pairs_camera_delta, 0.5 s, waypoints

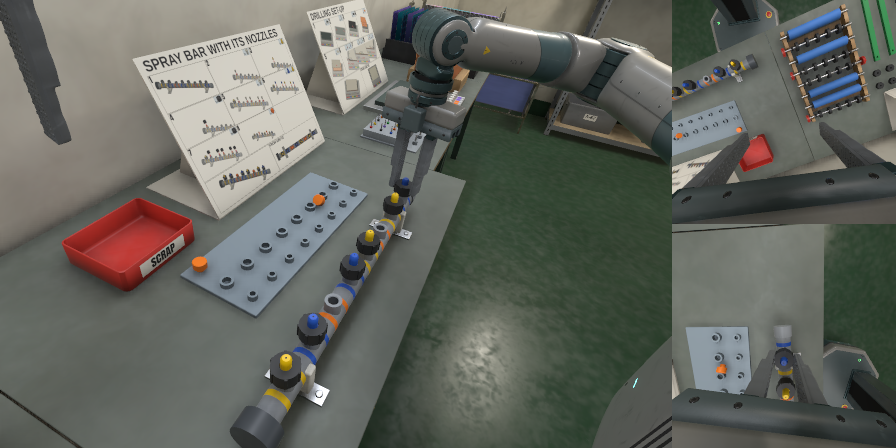R 132 -77 734, -10 78 61, 79 44 -43, 33. L -271 -50 264, -10 78 61, -63 43 -65, 128. Base. Camera 470, 10 -78 -61

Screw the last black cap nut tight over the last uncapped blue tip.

R: position x=+0 y=-1 z=-1 rotation rx=+0.8 ry=-7.4 rz=-5.8 grip=+12 | L: position x=+0 y=+0 z=+0 | base forward=+0 left=+0 turn_left=+0.0
